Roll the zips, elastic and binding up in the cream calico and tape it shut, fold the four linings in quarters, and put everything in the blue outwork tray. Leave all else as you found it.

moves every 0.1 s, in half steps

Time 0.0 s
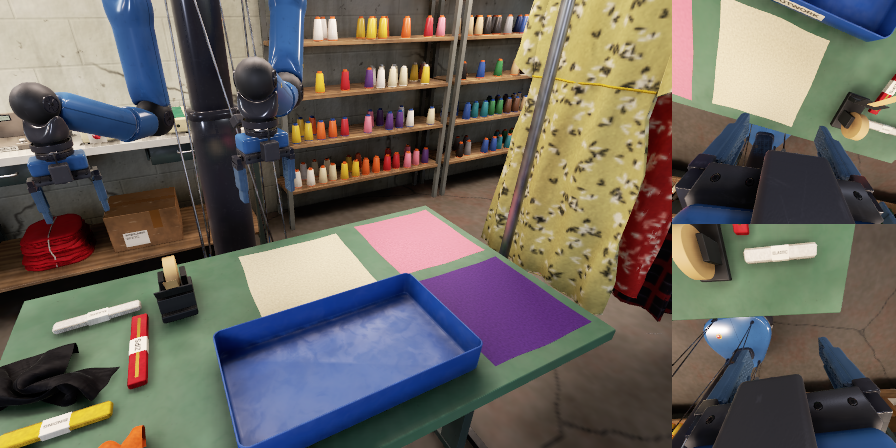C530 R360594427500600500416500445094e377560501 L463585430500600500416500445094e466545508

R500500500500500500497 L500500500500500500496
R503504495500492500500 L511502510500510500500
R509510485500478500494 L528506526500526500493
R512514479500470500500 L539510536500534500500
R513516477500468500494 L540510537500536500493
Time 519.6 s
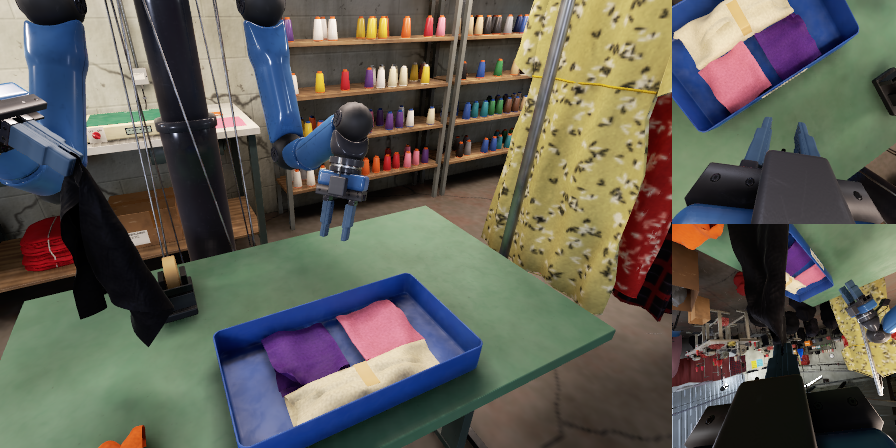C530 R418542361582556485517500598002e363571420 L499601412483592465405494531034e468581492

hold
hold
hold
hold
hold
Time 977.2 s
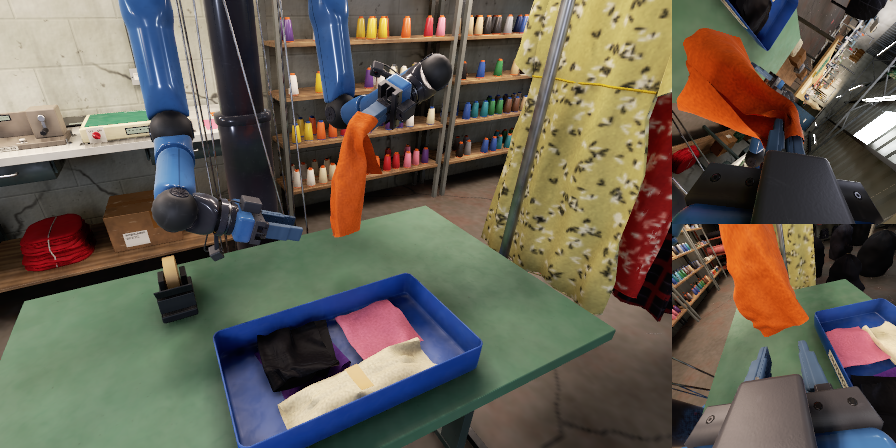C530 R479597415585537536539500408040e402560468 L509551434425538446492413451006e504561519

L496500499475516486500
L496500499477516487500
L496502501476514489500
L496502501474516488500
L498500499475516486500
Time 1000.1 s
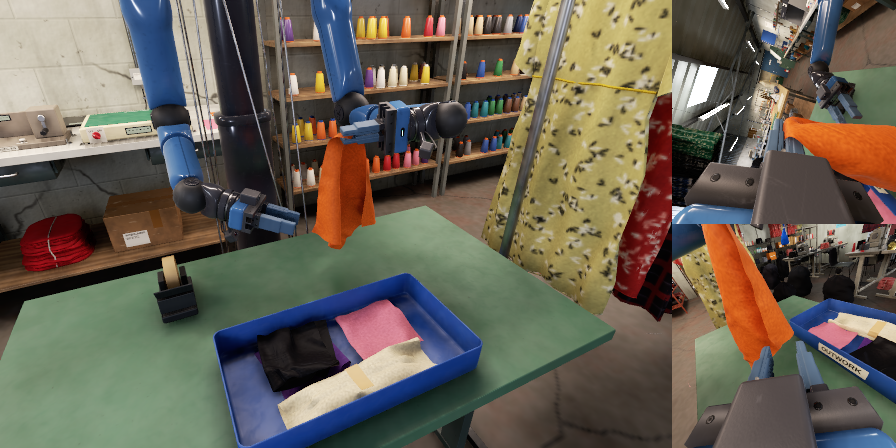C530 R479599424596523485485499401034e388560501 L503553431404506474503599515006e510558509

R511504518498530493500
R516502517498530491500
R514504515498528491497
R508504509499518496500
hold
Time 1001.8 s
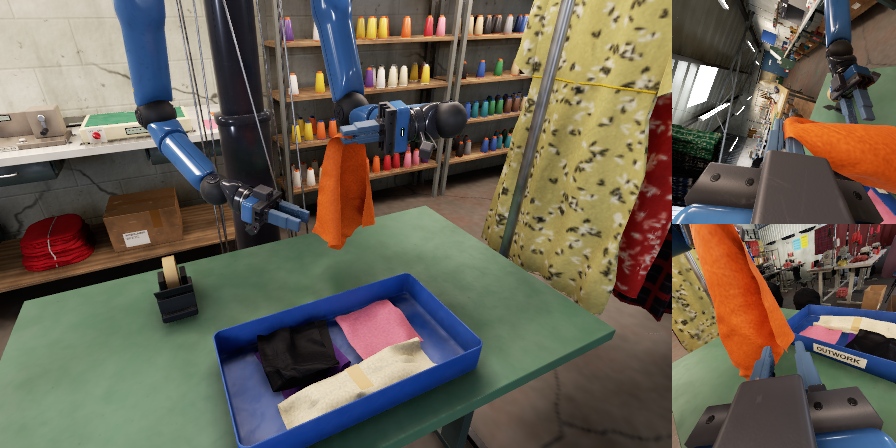C530 R482600428591517462461500408031e378558504 L503553431404506474503599515006e510558509

hold
hold
hold
hold
hold
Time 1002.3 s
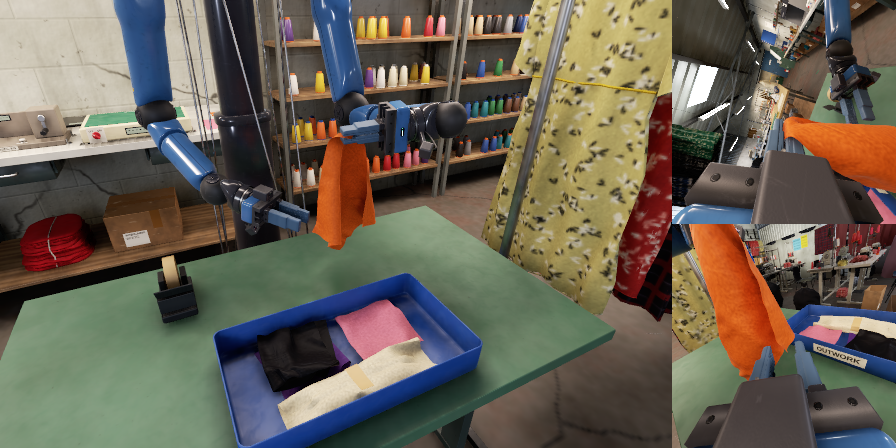C530 R482600428591517462461500408031e378558504 L503553431404506474503599515006e510558509

hold
hold
hold
hold
hold
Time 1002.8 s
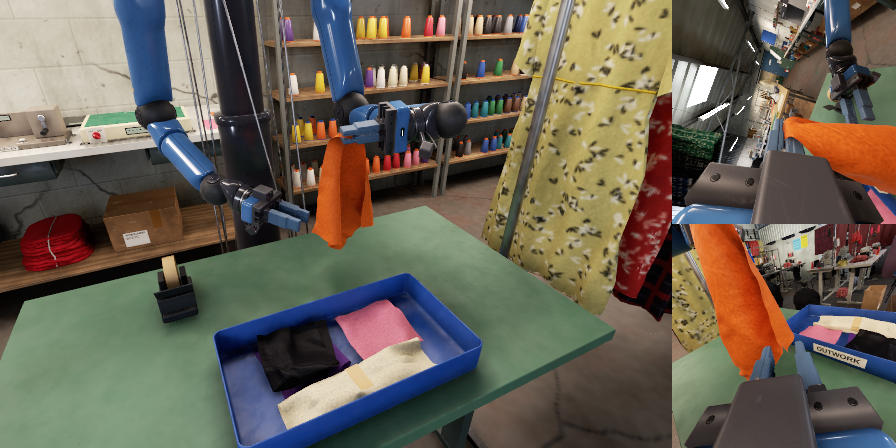C530 R482600428591517462461500408031e378558504 L503553431404506474503599515006e510558509

hold
hold
hold
hold
hold
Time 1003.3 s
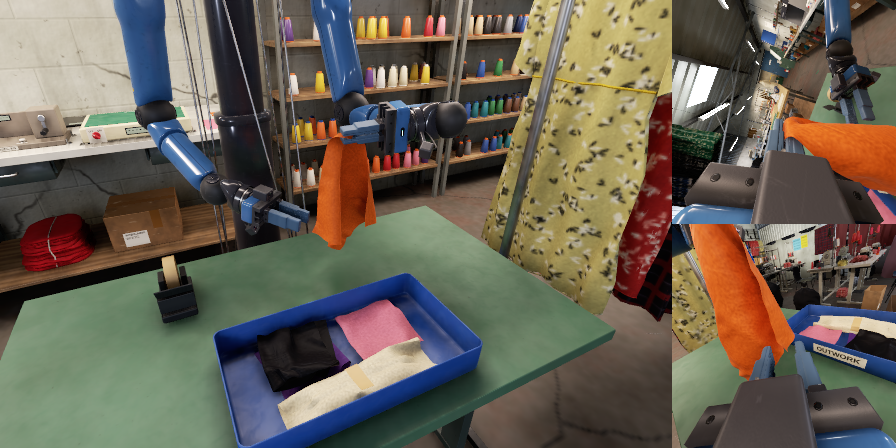C530 R482600428591517462461500408031e378558504 L503553431404506474503599515006e510558509

hold
hold
hold
hold
hold
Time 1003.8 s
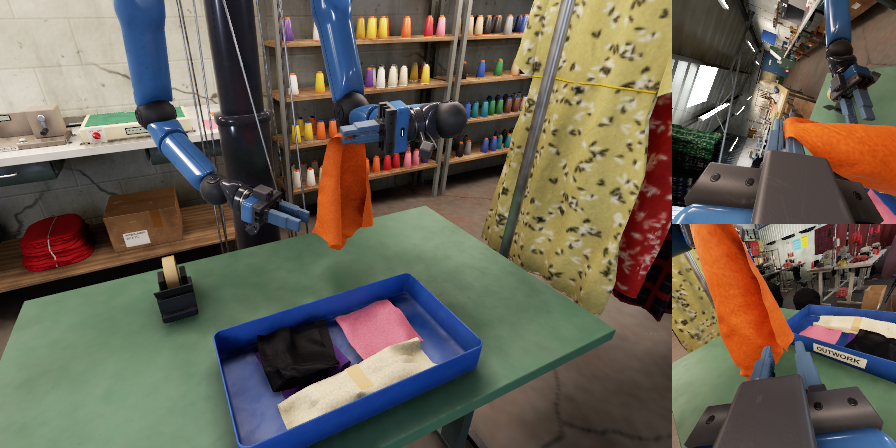C530 R482600428591517462461500408031e378558504 L503553431404506474503599515006e510558509

hold
hold
hold
hold
hold
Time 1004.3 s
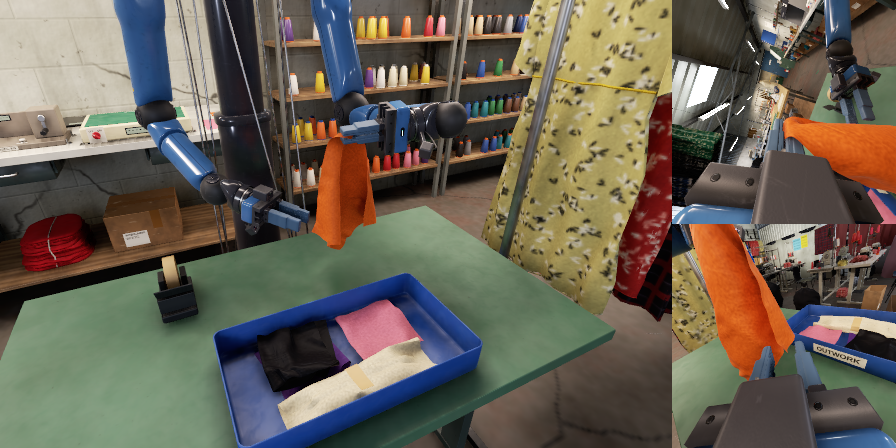C530 R482600428591517462461500408031e378558504 L503553431404506474503599515006e510558509

hold
hold
hold
hold
hold
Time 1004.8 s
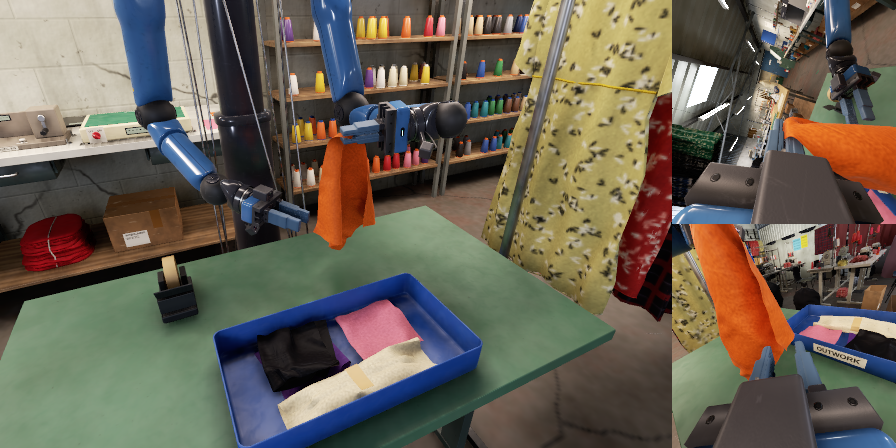C530 R482600428591517462461500408031e378558504 L503553431404506474503599515006e510558509

hold
hold
hold
hold
hold
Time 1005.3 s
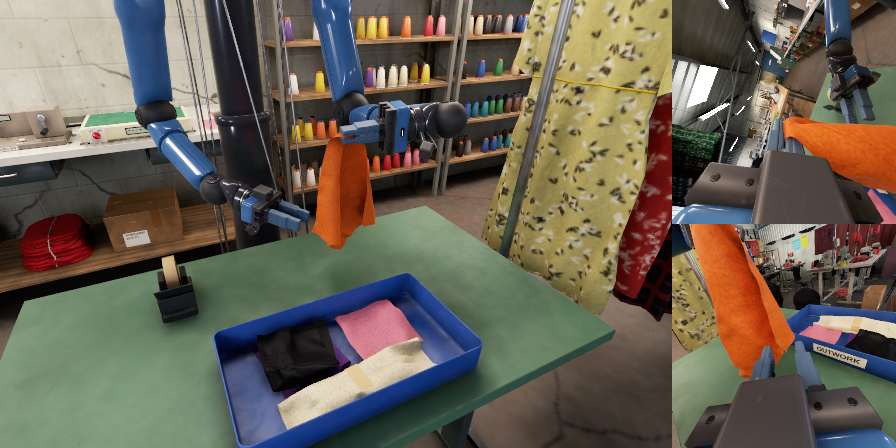C530 R482600428591517462461500408031e378558504 L503553431404506474503599515006e510558509

hold
hold
hold
hold
hold
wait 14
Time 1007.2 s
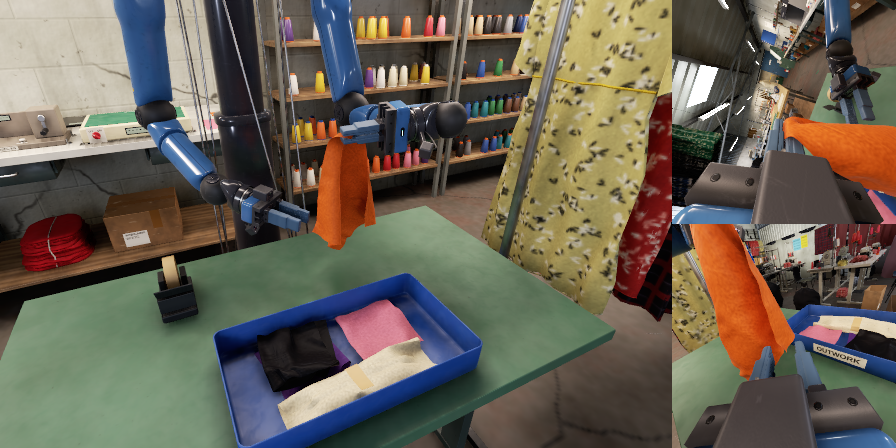C530 R482600428591517462461500408031e378558504 L503553431404506474503599515006e510558509

hold
hold
hold
hold
hold
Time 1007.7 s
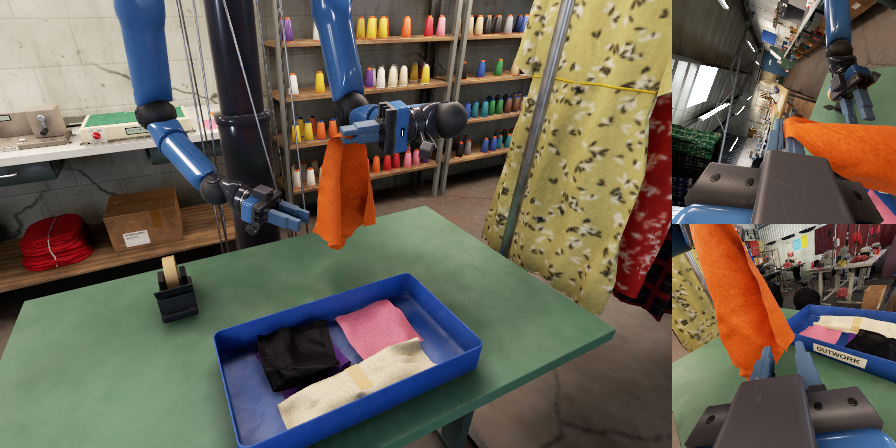C530 R482600428591517462461500408031e378558504 L503553431404506474503599515006e510558509

hold
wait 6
R509502498
R516502494
R519504493
R519504493
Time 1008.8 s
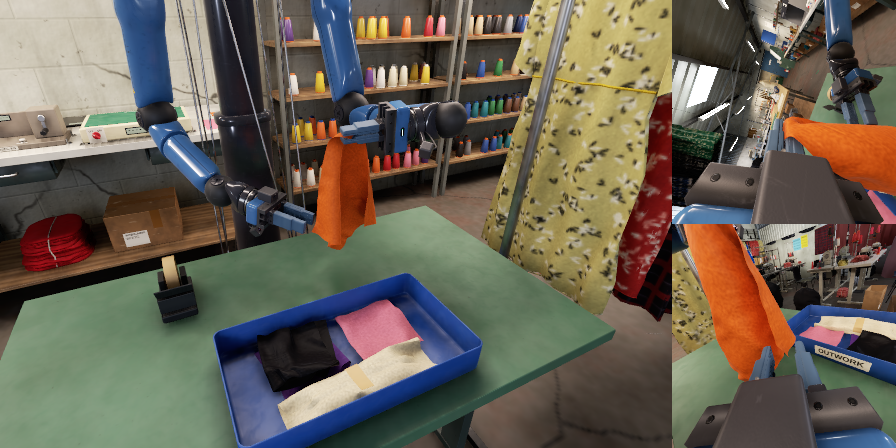C530 R485601427591517462461500408031e379559501 L503553431404507474503599515006e510558509

R521502494
R521504494
R518506495
R519502493
R519504493
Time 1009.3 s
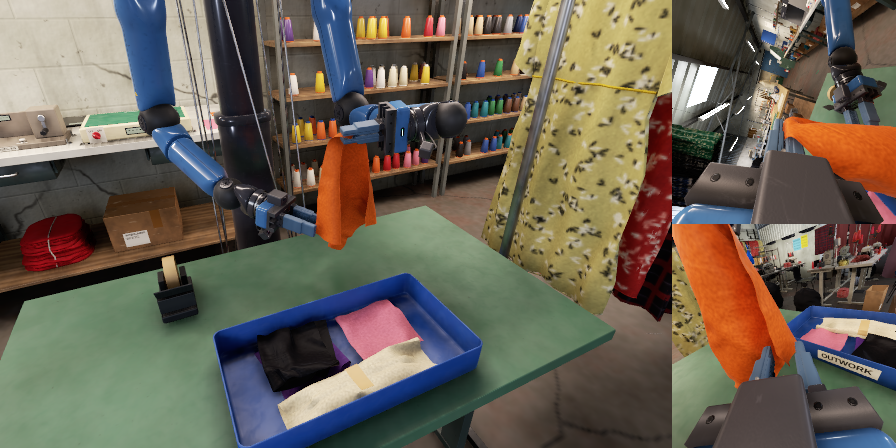C530 R491602425591517461461500408031e382560497 L503553431404507474503599515006e510558509

R516504494
R511502497
hold
hold
R498498501500500500495
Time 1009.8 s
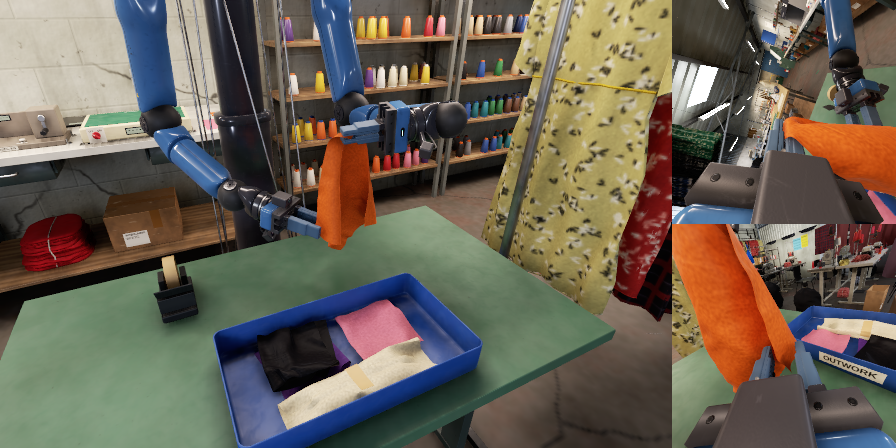C530 R493603425591517462461500408031e384561495 L503553431404506474503599515006e510558509

hold
R500500500
hold
R500500500500500500495
hold
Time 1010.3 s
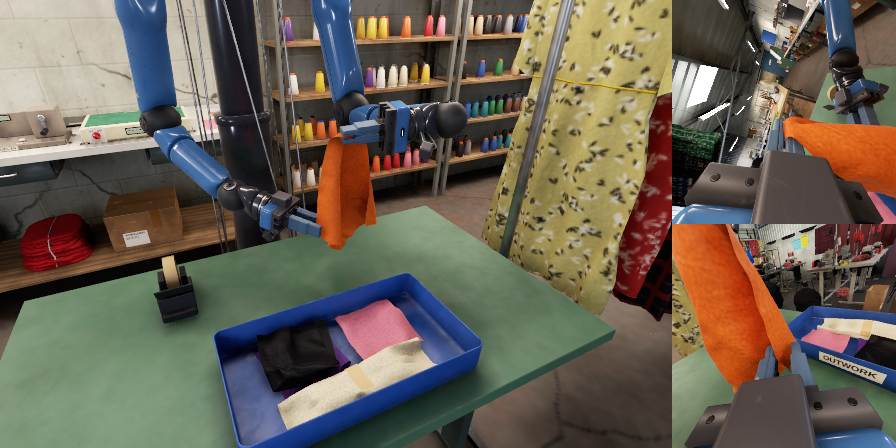C530 R493603425591517462461500408021e384561495 L503553431404506474503599515006e510558509

R500498500500500500495
hold
R500500500500500500495
hold
R500500500500500500497
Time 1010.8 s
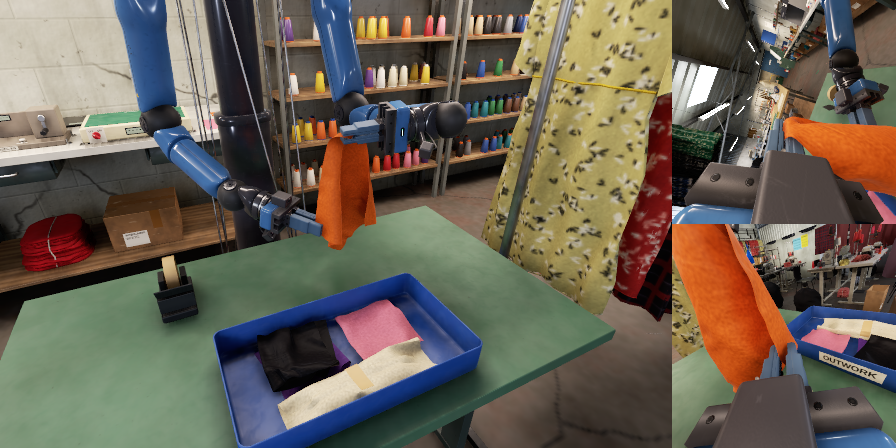C530 R493602424591517462461500408007e384561495 L503553431404506474503599515006e510558509

hold
R500500500500500500497
hold
hold
hold
R500498500500500500497
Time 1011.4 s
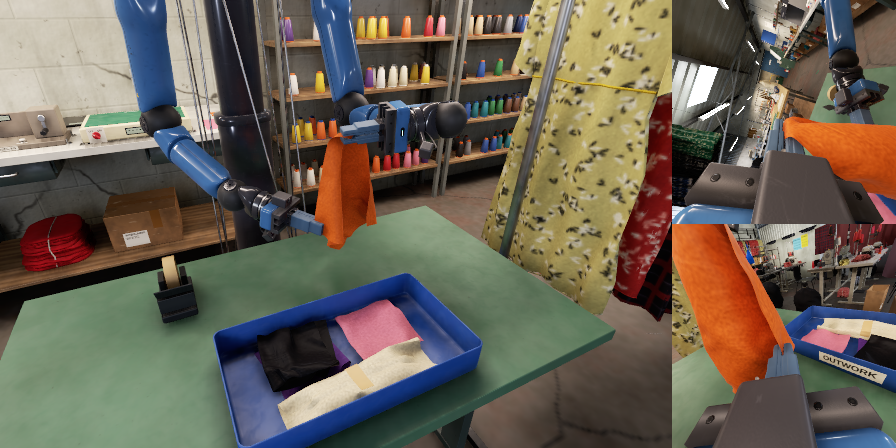C530 R493603424591517462461500408002e384561495 L503553431404506474503599515006e510558509

hold
hold
R499500502500500500504
hold
hold
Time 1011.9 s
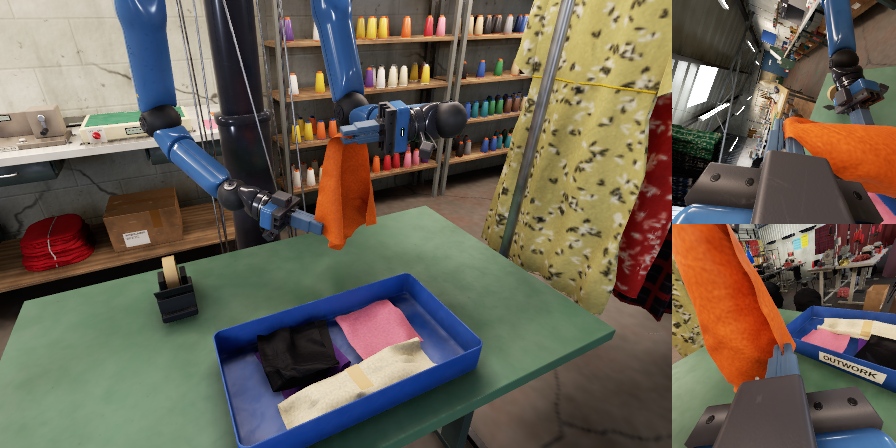C530 R493602425591517462461500408002e384561495 L503553431404506474503599515006e510558509

hold
hold
hold
hold
hold
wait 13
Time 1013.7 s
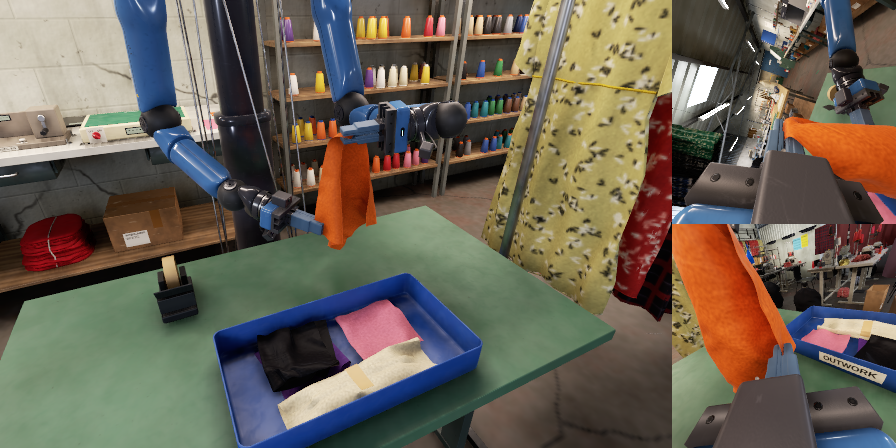C530 R493602425591517462461500408002e384561495 L503553431404506474503599515006e510558509

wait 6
R498500499
R494498498501500502500
R491496495502498507500 L502498501500498500500
R489494495502496509500 L503498503501496498500
R487494494502496509500 L503498503501496498500
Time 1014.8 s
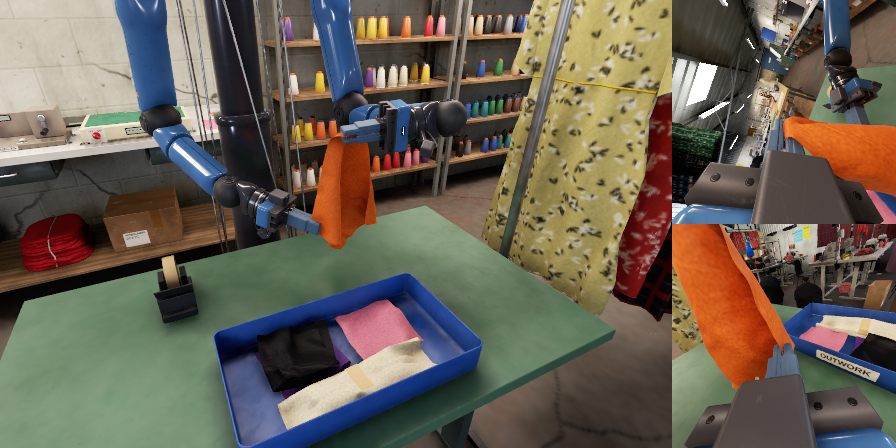C530 R491602424591522464463499407002e384561497 L503553431404507472503599515006e510558510

R485494493503498509500 L503500503499496498500
R483494493503498509500 L504500501498496499500
R483492493503496509500 L504500501500496500500
R481490492505496512500 L506500502501496498500
R480490492505496512500 L505502504499494498500
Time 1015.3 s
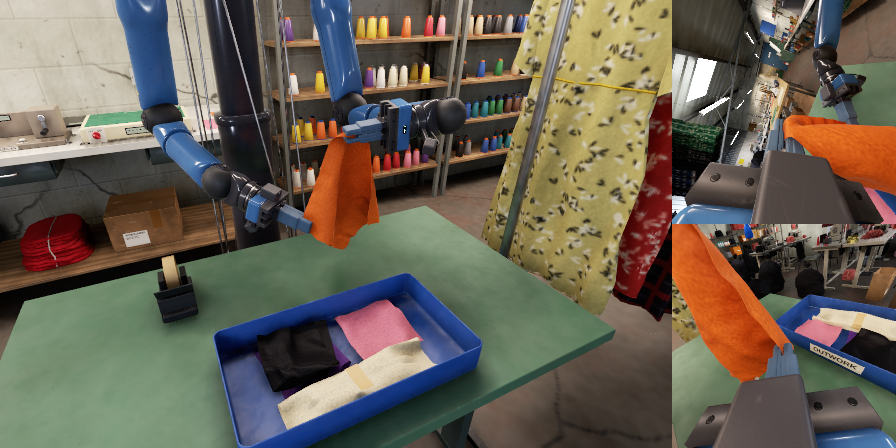C530 R486600421589532467466499406002e383560499 L504553432406509468504599515006e509559511

R478490491505496512500 L505502504499494498500
R478490491504496514500 L507502504499496498500
R478488489504496514500 L507504504499496498500
R476486489504496514500 L507506504499494498500
R476484489504496514500 L508506502499494498500
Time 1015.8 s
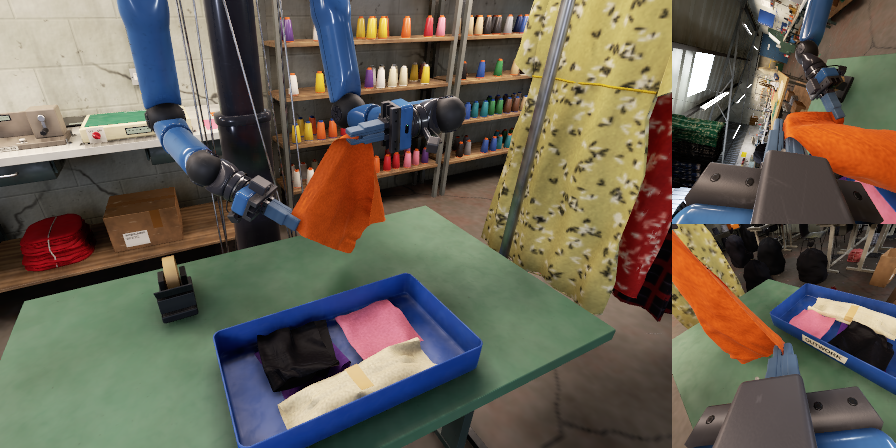C530 R479596419585545472469499405002e385560501 L506554433408510463506599513006e508559514

R476482489504494514500 L508508502501494498500
R476480489506494514500 L507508504501494498500
R476480491506496516500 L505510504499494498500
R476480491504496516500 L505510504499494498500
R476480489494492519500 L505512504499494498500
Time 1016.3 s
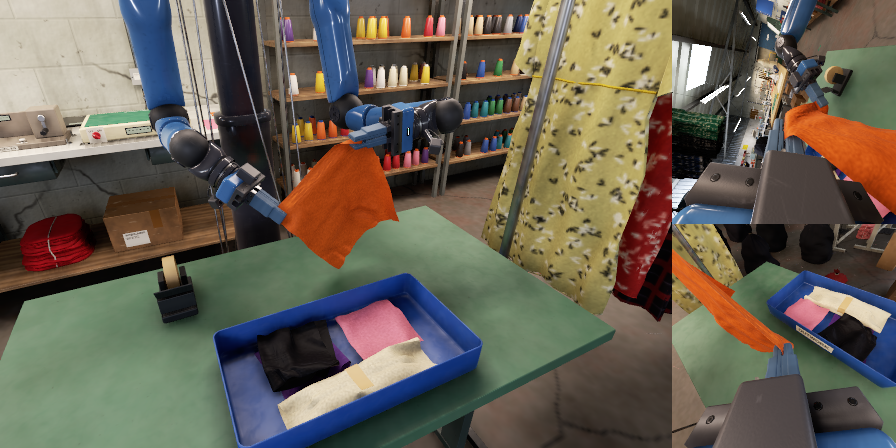C530 R473591416579557478474498403002e388561499 L508557433410512458507599513006e507560516

R476478489487488523500 L506512502499494498500
R478476491482488524500 L506512502499494498500
R480476492482488524500 L503514503501494498500
R481478492483488522500 L503514503501494498500
R481478492483488522500 L502512501499494498500
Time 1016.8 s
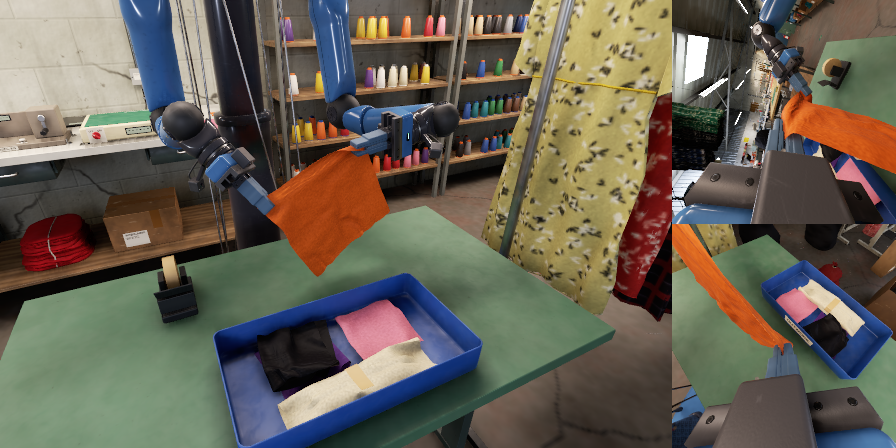C530 R467585413567570476488478403002e390561496 L509561434413514452508599513006e505561519

R483478493483488522500 L500512500499496498500
R483478493483488522500 L500514500499496498500
R485478493485488523500 L500512500499494498500
R487480494485490521500 L500510500501494498500
R487482494483490520500 L500510500501496498500
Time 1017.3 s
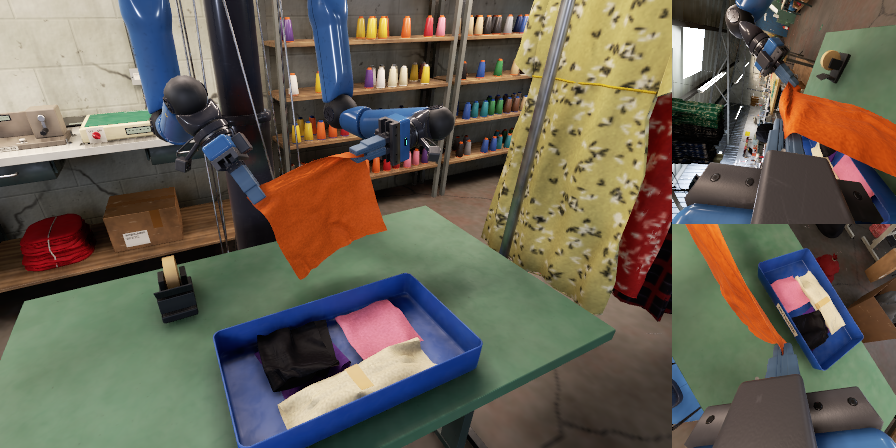C530 R463579412555579471505463407002e392562492 L509565433416515448510599513006e503561521

R489482495486490519500 L498510501499496498500
R491482495487490517500 L496510501499496498500
R490484497487492517500 L496508499501496498500
R490486497489492516500 L498508499501496498500
R493486496490492514500 L498506499
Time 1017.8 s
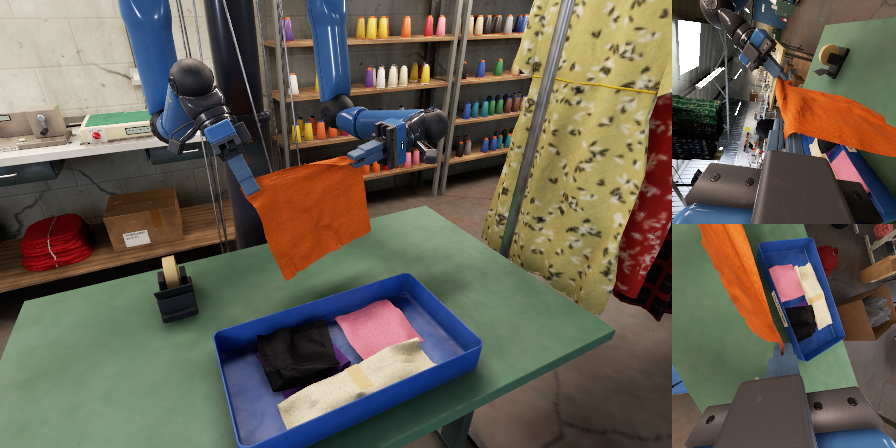C530 R460574410545583466520454413002e393562489 L507567433418516445511599513006e501562523

R493488496490494514500 L498506499499496498500
R494492498492496512500 L498506499
R496494499496498507500
hold
hold
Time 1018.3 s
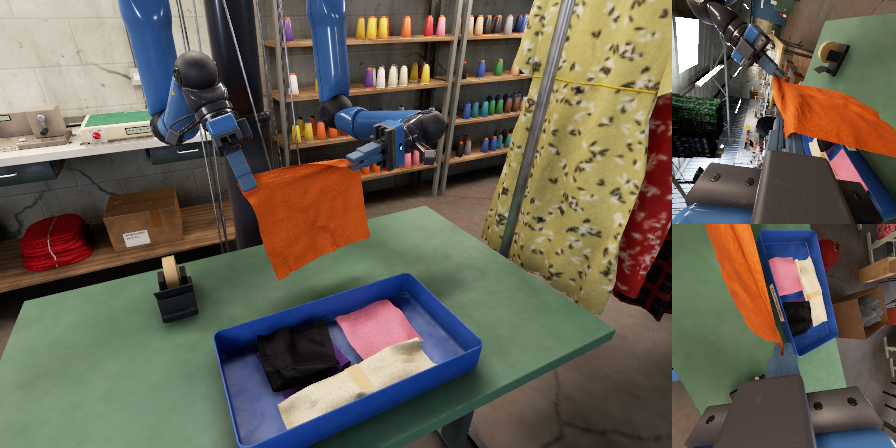C530 R459573410540584463525451416002e394562488 L507568433419517443512599512006e500562524

hold
hold
hold
hold
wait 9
R498500506496500501500 L501510502505492497500
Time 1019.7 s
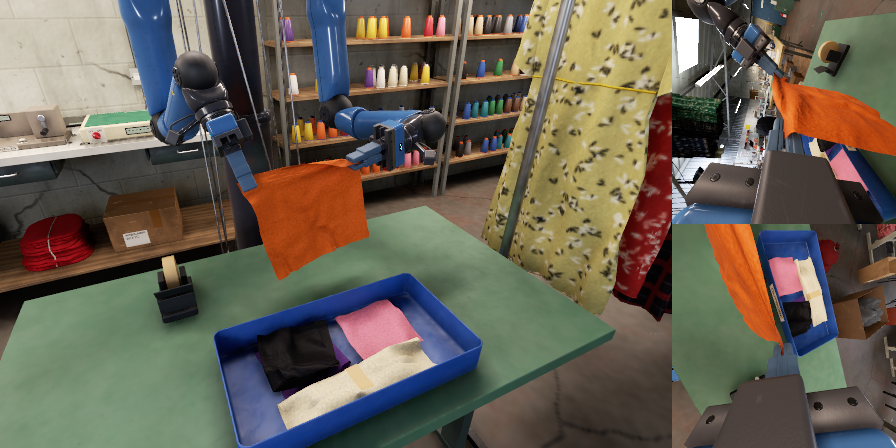C530 R459573410540584463525452416002e394562488 L507568433419517443512598512006e500562524

R497500511493500502500 L501520502512482495500
R495500515491500502500 L501524504514480494500
R493502515491500502500 L500524506512480493500
R496502513493500502500 L500526506512480495500
R497500511494502500500 L503526505512480495500
